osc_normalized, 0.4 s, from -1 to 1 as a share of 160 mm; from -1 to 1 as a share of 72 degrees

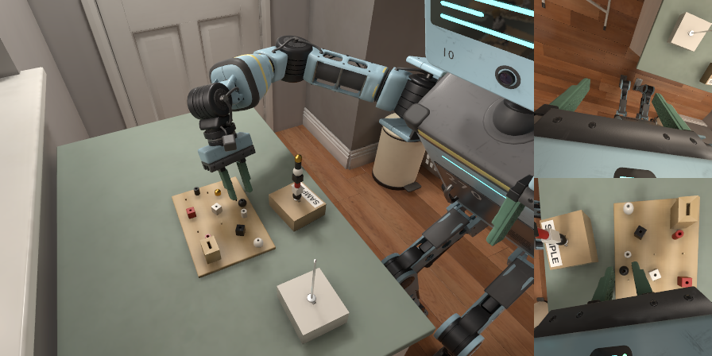R 571 -291 60, -5 42 -91, 99 10 0, 31. L 420 206 278, 0 0 -100, 0 -100 0, 110. Base. Camera 778 251 617, -34 -66 -67, -88 48 -3

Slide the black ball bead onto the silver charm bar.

[-0.007, 0.003, -0.156, 0.000, 0.000, 0.000, 0.44, 0.000, 0.000, 0.000, 0.000, 0.000, 0.000, -1.00, 0.000, 0.000, 0.000]
